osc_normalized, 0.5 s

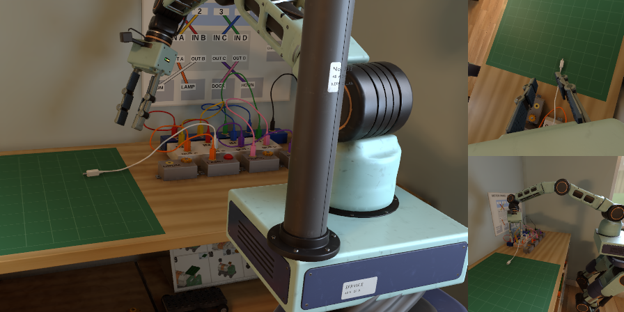R 626 201 143, -25 40 -88, 86 51 -1, 46. Base. Camera -597 453 501, 87 -37 -34, -37 -93 6

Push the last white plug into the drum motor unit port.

[0.142, 0.215, -0.170, 0.304, 0.120, -0.467, 0.33, 0.000, 0.000, 0.000]
